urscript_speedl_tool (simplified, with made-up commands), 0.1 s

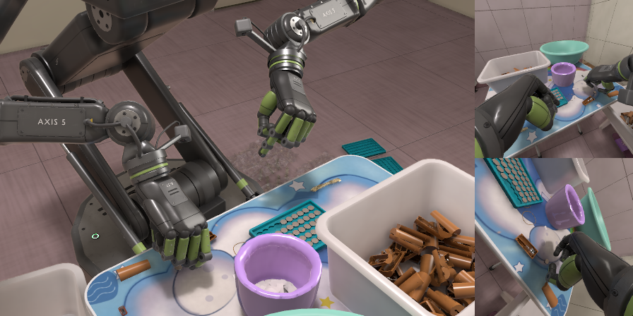R -92 606 559, -15 95 -26, 81 -3 -58, 8, tips 18 31 106, 18 64 108, 7 44 74, -10 41 66, -22 39 60. L 46 511 727, -42 80 -42, -48 20 85, 0, tips 21 -44 81, 18 -48 125, 6 -44 75, -10 -40 66, -22 -39 60. Camera 624, 0 59 81, 100 0 0

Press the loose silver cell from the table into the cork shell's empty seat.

right: speedl(in_tool([0.002, 0.011, 0.002, -0.02, -0.61, -0.16]), a=5)
right: rq_move(235)
right: set_thumb([0.000, 0.000, 0.000])
right: set_index([0.000, 0.000, 0.000])
right: set_middle([0.000, 0.000, 0.000])
right: set_ring([0.000, 0.000, 0.000])
right: set_little([0.000, 0.000, 0.000])
left: speedl(in_tool([-0.039, 0.023, -0.057, 0.00, 0.00, 0.00]), a=5)
left: rq_move(255)
left: set_thumb([0.000, 0.000, 0.000])
left: set_index([0.000, 0.000, 0.000])
left: set_middle([0.000, 0.000, 0.000])
left: set_ring([0.000, 0.000, 0.000])
left: set_little([0.000, 0.000, 0.000])
